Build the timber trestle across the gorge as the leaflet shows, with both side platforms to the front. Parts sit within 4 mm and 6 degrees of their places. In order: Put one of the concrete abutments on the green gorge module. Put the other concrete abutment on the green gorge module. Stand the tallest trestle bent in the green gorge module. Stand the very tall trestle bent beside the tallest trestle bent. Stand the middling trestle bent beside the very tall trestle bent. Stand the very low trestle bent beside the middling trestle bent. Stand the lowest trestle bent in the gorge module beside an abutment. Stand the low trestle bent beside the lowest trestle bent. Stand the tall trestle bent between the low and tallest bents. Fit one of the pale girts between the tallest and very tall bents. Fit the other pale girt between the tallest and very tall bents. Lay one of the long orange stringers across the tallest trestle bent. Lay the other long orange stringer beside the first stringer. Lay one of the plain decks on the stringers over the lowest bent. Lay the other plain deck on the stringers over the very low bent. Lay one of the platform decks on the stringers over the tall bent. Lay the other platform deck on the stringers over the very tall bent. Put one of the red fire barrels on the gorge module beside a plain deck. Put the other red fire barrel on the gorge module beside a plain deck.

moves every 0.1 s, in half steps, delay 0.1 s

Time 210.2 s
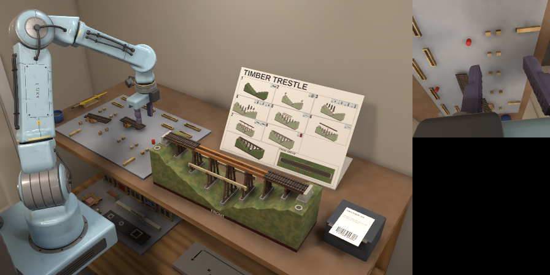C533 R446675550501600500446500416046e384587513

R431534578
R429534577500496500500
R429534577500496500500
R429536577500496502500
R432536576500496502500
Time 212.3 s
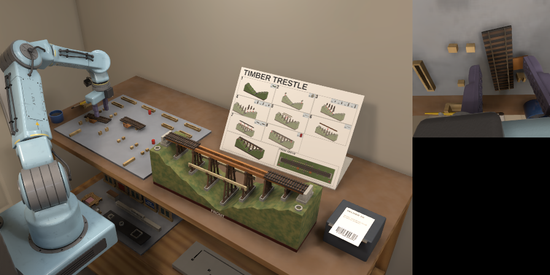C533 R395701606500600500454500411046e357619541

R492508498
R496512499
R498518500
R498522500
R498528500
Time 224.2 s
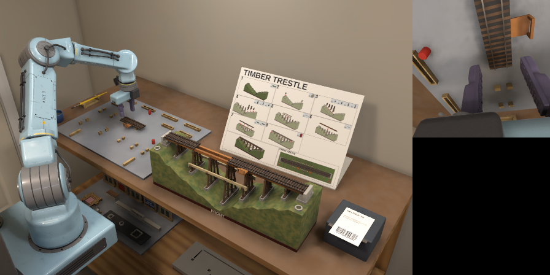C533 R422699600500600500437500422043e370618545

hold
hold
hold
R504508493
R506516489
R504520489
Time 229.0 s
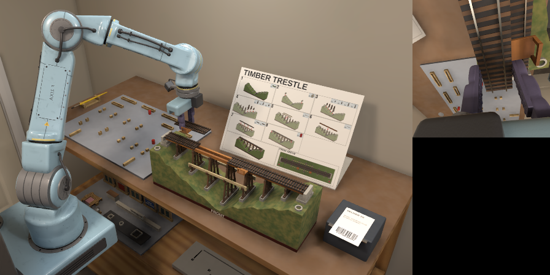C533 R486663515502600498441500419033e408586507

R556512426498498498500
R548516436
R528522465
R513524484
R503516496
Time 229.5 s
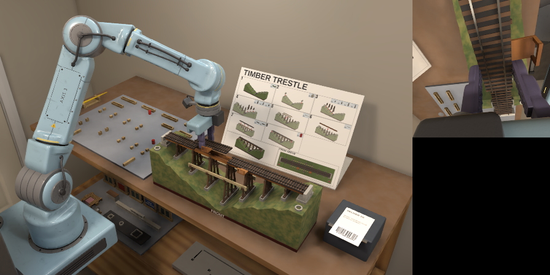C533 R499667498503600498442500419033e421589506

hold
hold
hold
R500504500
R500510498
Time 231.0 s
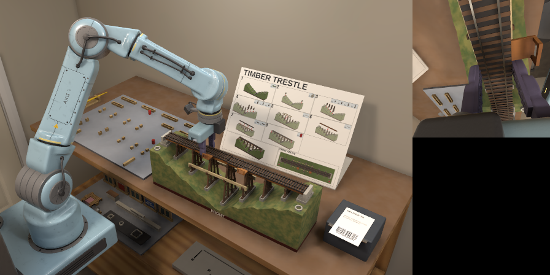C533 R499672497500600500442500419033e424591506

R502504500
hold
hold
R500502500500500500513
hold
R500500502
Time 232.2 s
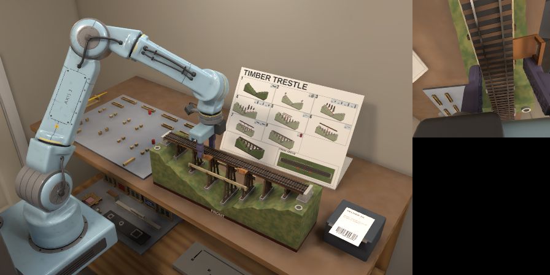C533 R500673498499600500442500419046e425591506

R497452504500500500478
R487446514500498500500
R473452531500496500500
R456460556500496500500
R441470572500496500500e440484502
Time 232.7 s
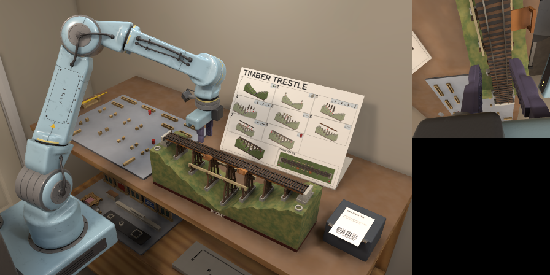C533 R497662502499600500443500418025e419587503

R433490580500494500500e439488508
R432508582500492500500
R435522581500494500500
R435530581500494500500
R437536579500494500500
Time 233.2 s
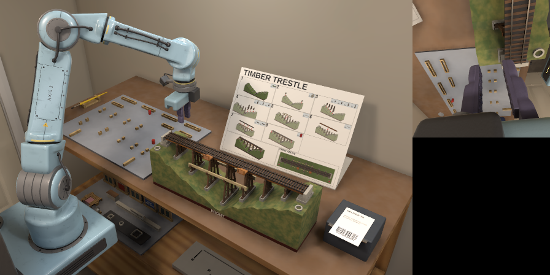C533 R479660523500600500448500415024e404584505

R437542577500494500500
R437546577500494500500e464516538
R438548573502494500500e465520540
R441554572502494500500
R443560568500494500500
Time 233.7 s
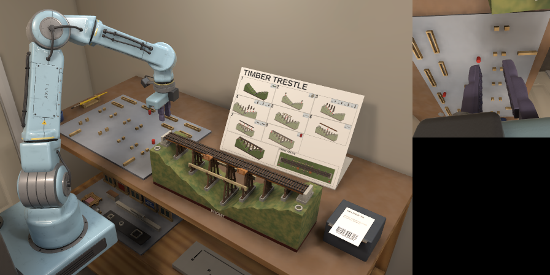C533 R462672544500600500453500412024e394588514

R448566565500494500500
R453574560500494500500
R465578544500494500500
R473580531500494500500
R486564518
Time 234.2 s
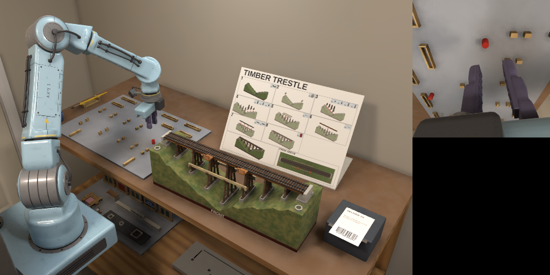C533 R449691560501600500458500409024e388597527

R494540507
R498518502
R500504500500498500500
hold
hold
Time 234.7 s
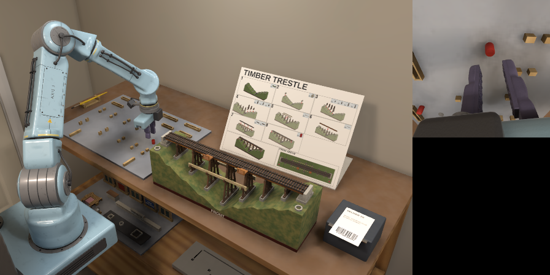C533 R447701563501600500459500409024e389601532

R505508495
R508518489
R508522491
R505522495
R502520498
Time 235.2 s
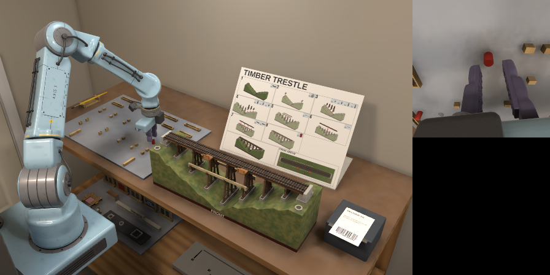C533 R448704561501600500459500409024e391602533

R500516498
R498510498
R496506497
R498502498
hold
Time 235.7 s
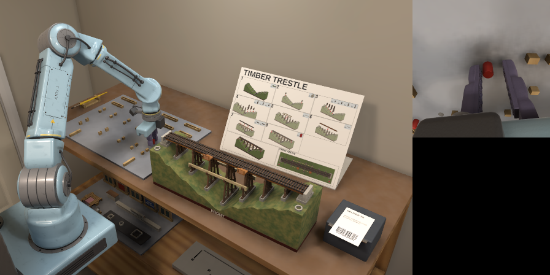C533 R448708560501600500460500409024e392604534

R500500500500500502476
hold
hold
hold
hold
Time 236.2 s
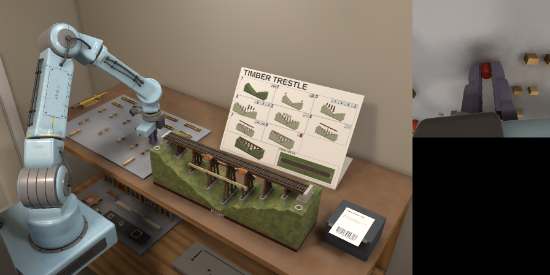C533 R448708560500600500460500409011e392604534

hold
hold
hold
R503480496500498498500
R506458493500494498500
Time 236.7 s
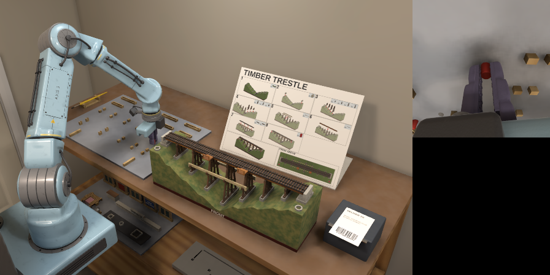C533 R448708560500600500460500408010e392604534

R519436477500486500500e502464462
R534422462500480500500e512456449
R545418450500478500500e522454441
R548422444500476500500e524458440
R550424443500476500500
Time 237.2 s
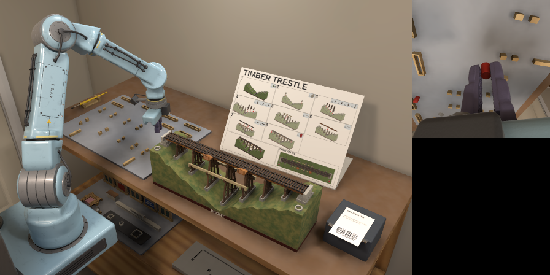C533 R457687550500600500477500403010e395592520

R553426439500476500500
R555434438498476500500
R558440434498478500500
R559446428500478500500
R562452427500476500500
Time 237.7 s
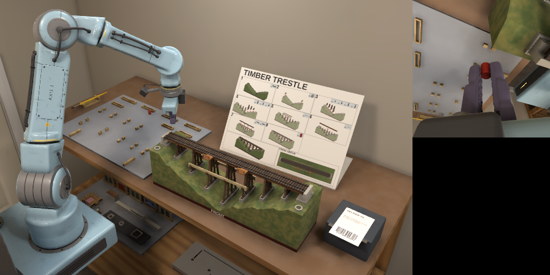C533 R471670534500600500497500400010e402585507

R566460426500476500500
R566470424500478500500
R569476420498478500500
R569482420498476500500
R569488422500476500500
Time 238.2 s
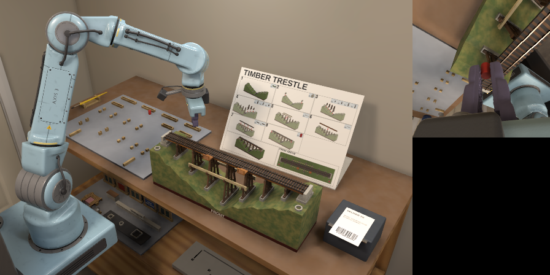C533 R489661513499600500520500402010e413583498

R569494420500478498500e553514490
R570498418500478498500e559518492
R572502419500476500500
R572504417500476500500
R569506420500476500500
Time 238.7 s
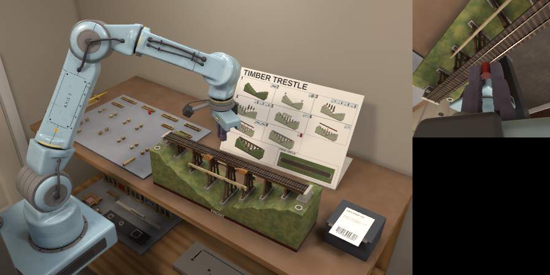C533 R509660491499600500541500409010e429587494

R570506418500476498500
R570508418500478498500
R572508419498478500500
R572508419498476500500
R569510420500476500500
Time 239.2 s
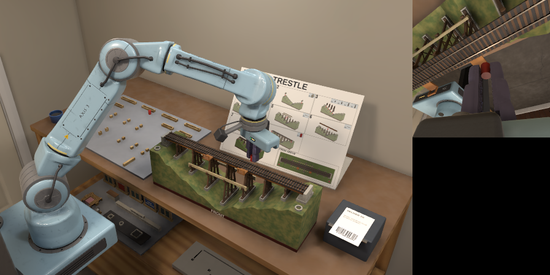C533 R528662469499600499560500420010e448596485

R570512418500478498500
R570518418500478498500
R566522424500478500500
R561532431500478500500
R550542443500480500500
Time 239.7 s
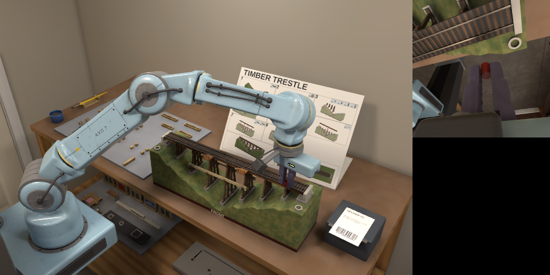C533 R547666447499600500576500435010e467611469

R527540467500488498500
R511532486500494498500
R502516500
hold
hold
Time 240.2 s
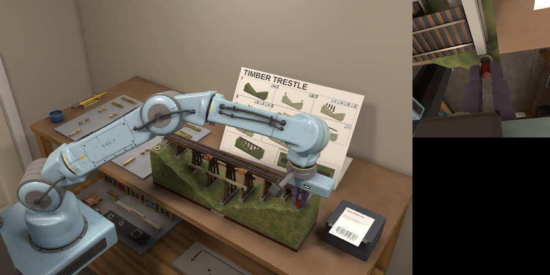C533 R553675441500600500582500442010e474621462

R500500500
Re503506507
hold
R502502502
R502504500
R502506500
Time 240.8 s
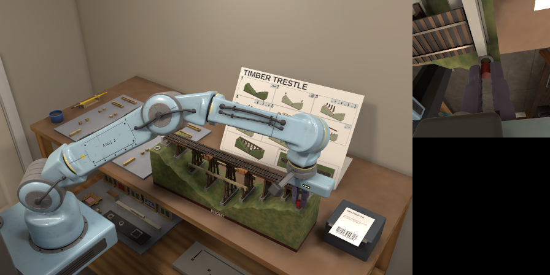C533 R553675441500600500581500442010e475622463

R500506500
R500508500
R500510500
R500510500
R500506500
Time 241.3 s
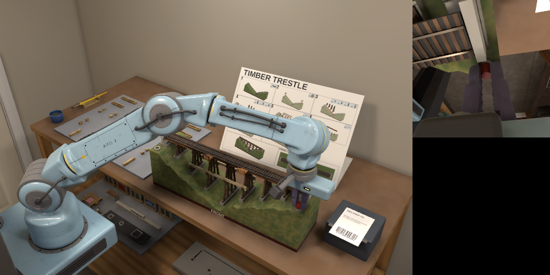C533 R553677441500600500581500442010e475622463

hold
hold
R500502500500500500513
hold
R498502502
hold
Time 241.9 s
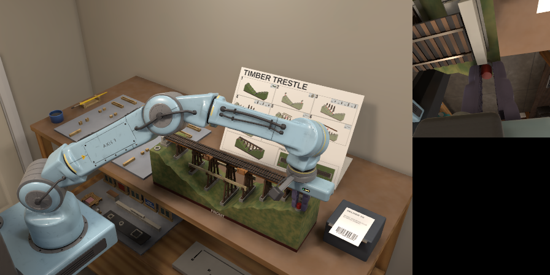C533 R553677441500600500581500442018e475622463

hold
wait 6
R502502500
hold
hold
R500502500
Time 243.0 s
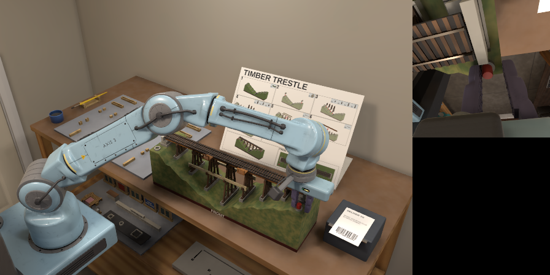C533 R553677441500600500581500442024e475622463

hold
R495502503
R493488505
R495466505
R488448518
R471448541
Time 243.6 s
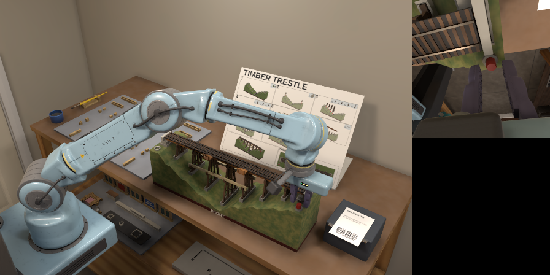C533 R552673442500600500581500442024e474620464

R456454567
R447468579
R442478586500502502500
R439484590
R439492590e437452557
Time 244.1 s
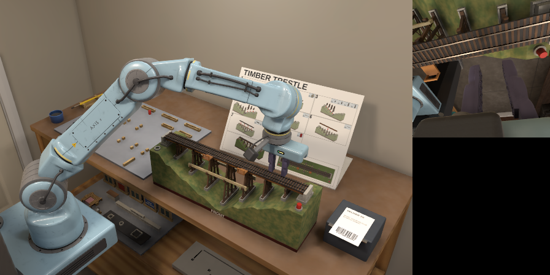C533 R538663462499600500581500441024e461605475

R439498590500500500500e438460553
R439506590
R439510588
R441512588
R441516588500502500500
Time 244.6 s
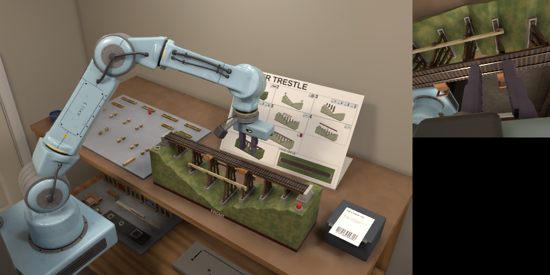C533 R521664486500600500581500441024e444594488

R441518588
R441520588
R441522588e458490534
R441522588e460494535
R439522588e463496533
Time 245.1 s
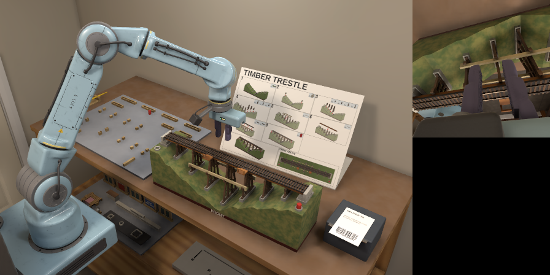C533 R505669510500600500580500440024e431590497

R442522586502502500500
R442524586
R441526588
R442524586
R440526586
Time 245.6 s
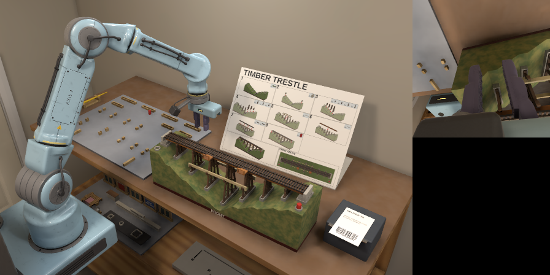C533 R488676534500600500580500439024e421589505

R439526588500502500500
R441526588
R442526586e470520545
R442528584e470524547
R442526586e472524545
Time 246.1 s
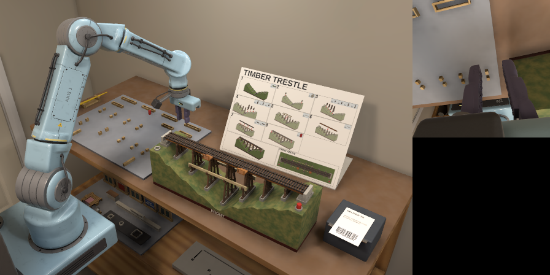C533 R472683558500600500579500439024e413593516

R441526588e474526546
R442528586502502500500e474528546
R440530586e474532548
R442528586e474536548
R442528586
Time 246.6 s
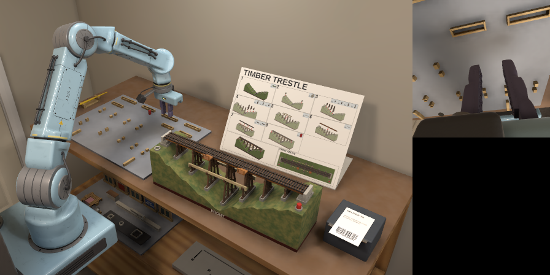C533 R456691582500600500578500438024e406600529

R442528584500502500500
R442528584
R445528581
R448528577
R457522563
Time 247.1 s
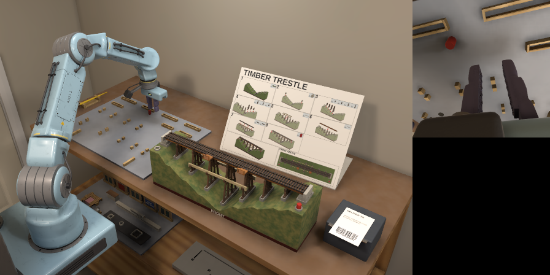C533 R440699604501600500578499438024e399613542

R469516545
R483508525
hold
hold
hold
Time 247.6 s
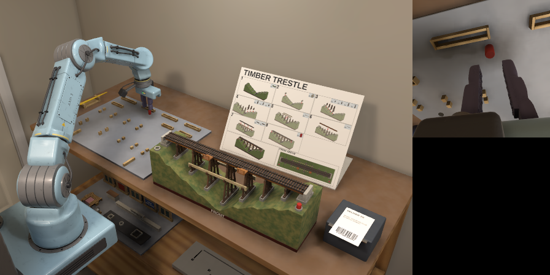C533 R434702613501600500578499437024e396620547

hold
R505506503
R511514506
R511522506
R505524503
R502522500
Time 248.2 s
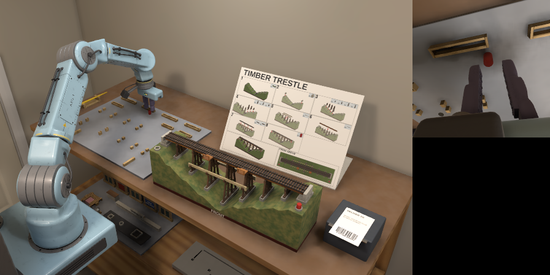C533 R436704614501600500578500437024e398622549

R502516500
R502510498
R505506497
hold
hold
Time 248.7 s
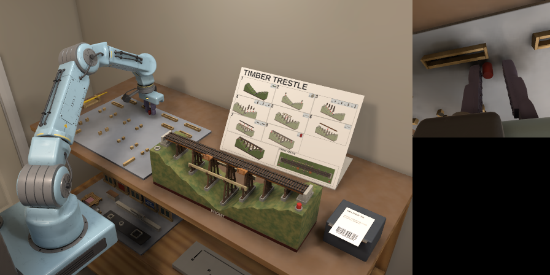C533 R436708614501600500578500438024e399624549

R500500500500500500476
hold
hold
hold
hold
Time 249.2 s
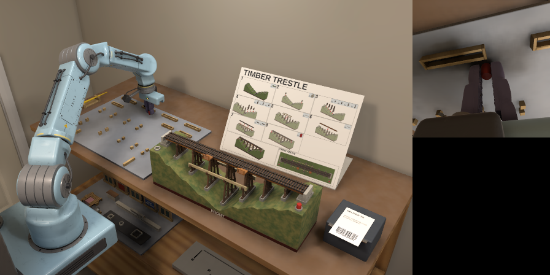C533 R437708614501600500578500438011e399624549

hold
hold
hold
R501482494
R501462484
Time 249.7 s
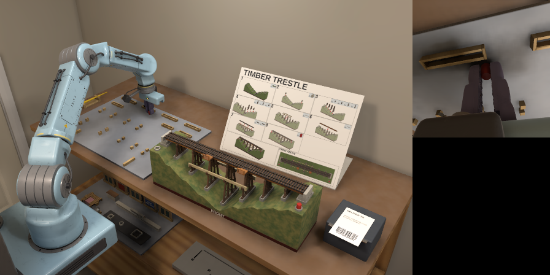C533 R437708614501600500578500438010e399624549

R506446458e490452469
R514442433e489434455
R517446416500498500500e495426444
R517452407e498428438
R518456404e499434434
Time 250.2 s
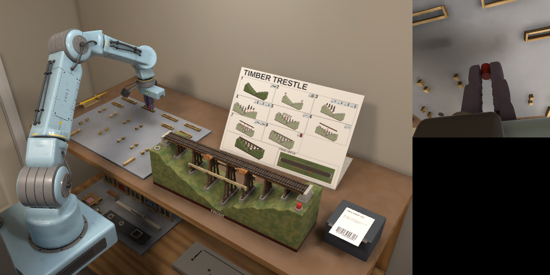C533 R440694598501600501578500438010e397609539

R520458402500498500500e501438433
R520462402
R520466402498498500500
R520466400
R520466402
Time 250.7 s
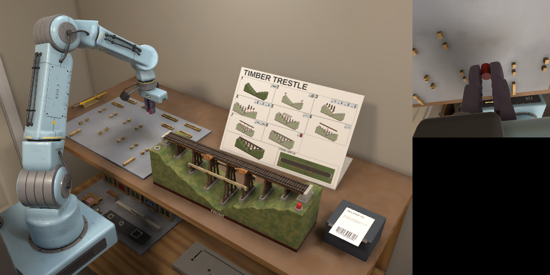C533 R445683571501600501579500439010e397592520

R520466400500498500500
R521466398
R520466400
R520468400498498500500
R520472400
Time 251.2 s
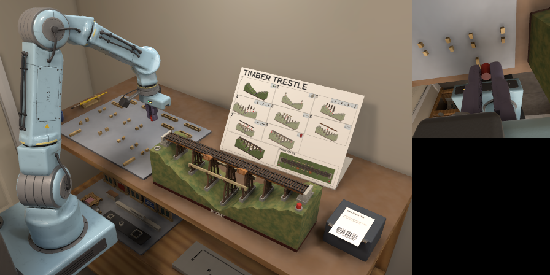C533 R451673540500600501580500440010e398579494

R521472398
R521476396
R520486400500498500500
R518504410
R515520426
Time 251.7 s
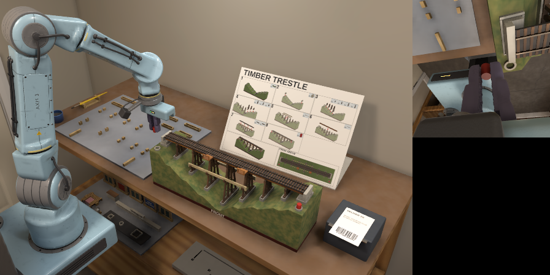C533 R456669515500600501581501441010e398575477

R511528457
R505530485
R501518496
R500506500
R500500500
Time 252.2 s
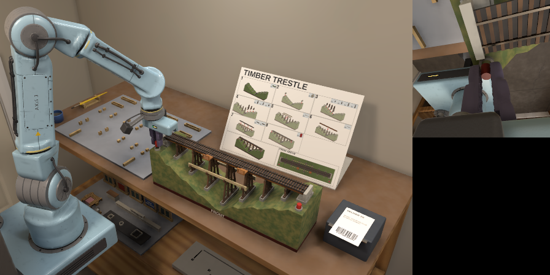C533 R458675507500600501581500441010e399575476

hold
hold
R500504500
R502506498
R500508498
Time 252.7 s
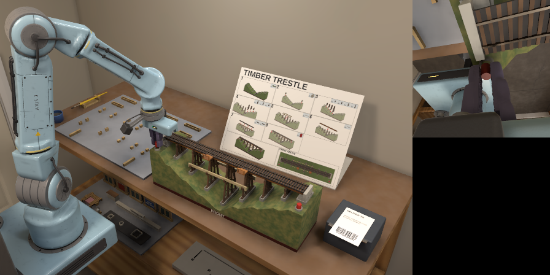C533 R458675507500600501581500441010e399575477

R500510500
R500510502
R500510500
R500506500
hold
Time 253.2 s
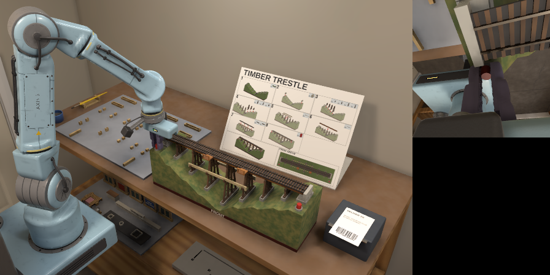C533 R458677507500600501581500441010e400576478

hold
R500504500500500500513
R500504502
hold
hold
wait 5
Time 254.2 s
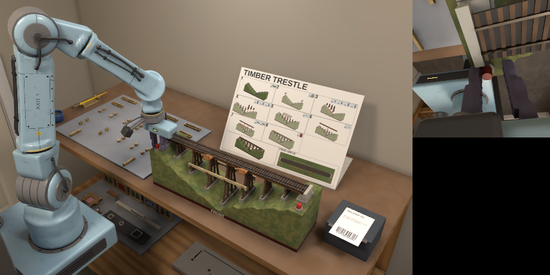C533 R458677507500600501581500441024e400576478

hold
R497504504
R495498505
R493476503
R496454499500502500516
R499450485500514500500
R499458475500528500500
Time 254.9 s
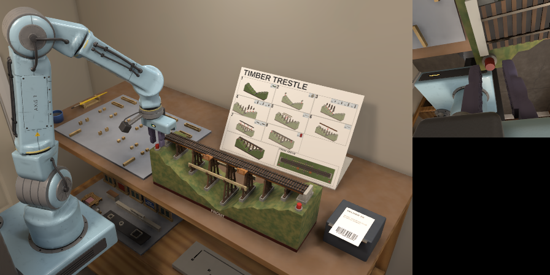C533 R457672508500600501581500441024e398575474

R497470463500534500500
R497478456500536500500
R499484455500538502500
R497484453500538502500
R498488459500532500500
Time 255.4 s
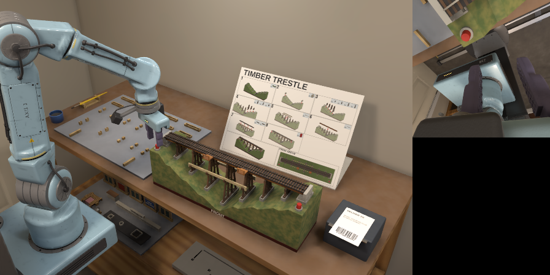C533 R456664498500600501558500419040e395574460

R497492467500526500500e495502466
R500496482498516500500e498500479
hold
hold
hold
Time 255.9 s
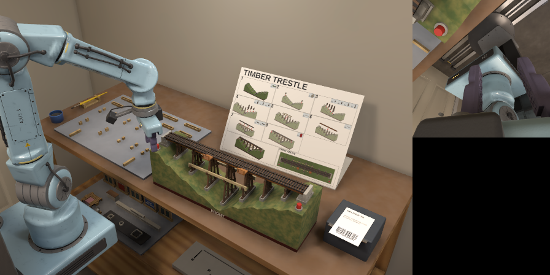C533 R456662491501600500541500409040e393574453

hold
hold
hold
hold
hold
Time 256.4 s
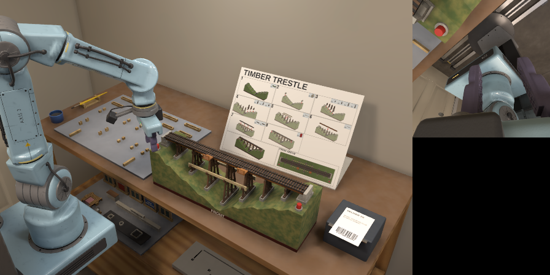C533 R456662491501600500541500409040e393574453

hold
hold
hold
hold
hold
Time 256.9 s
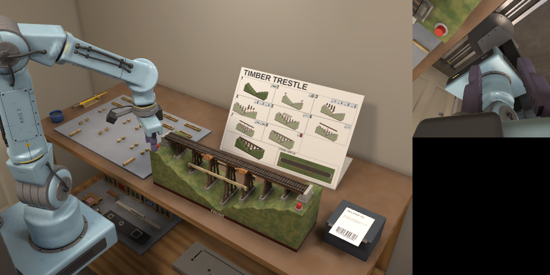C533 R456662491501600500541500409040e393574453

done
